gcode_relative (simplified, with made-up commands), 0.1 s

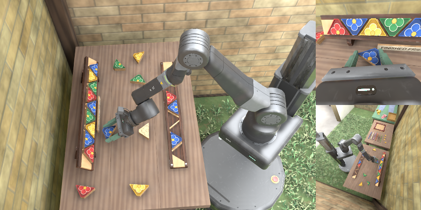R 529 -473 43, 70 -47 -55, -56 -83 0, 62. Base. Camera 845 130 1264, -39 -37 -84, -68 73 0

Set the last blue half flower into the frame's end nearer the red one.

G91 G1 X-16.1 Y-1.2 Z10.7 A0.0 B0.0 C1.2 S52.1
